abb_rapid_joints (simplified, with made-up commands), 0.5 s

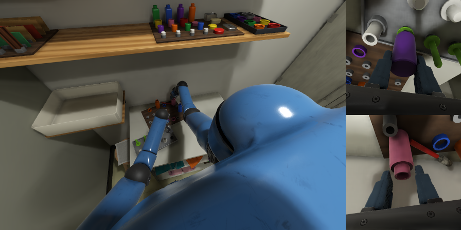R joints 32 43 46 15 -62 -31, 695 -532 904, 50 -3 -87, 7 100 0, 39. L joints -52 40 55 -12 -85 48, 497 -247 908, 27 -1 -96, 7 100 0, 38. Torso joints 720. Base. Head -38 52. Camera 90 -47 1638, 48 -38 -79, -62 -78 0
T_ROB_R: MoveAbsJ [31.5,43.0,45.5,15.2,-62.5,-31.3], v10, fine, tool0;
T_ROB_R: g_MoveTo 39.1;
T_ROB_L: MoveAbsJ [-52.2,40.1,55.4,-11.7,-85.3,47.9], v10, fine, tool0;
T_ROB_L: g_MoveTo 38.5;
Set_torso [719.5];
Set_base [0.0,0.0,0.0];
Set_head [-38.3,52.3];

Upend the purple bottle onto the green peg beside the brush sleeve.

T_ROB_R: MoveAbsJ [31.5,42.5,46.4,15.2,-62.3,-31.4], v10, fine, tool0;
T_ROB_R: g_MoveTo 19.1;
T_ROB_L: MoveAbsJ [-52.2,40.2,55.2,-11.7,-85.1,48.0], v10, fine, tool0;
T_ROB_L: g_MoveTo 52.5;
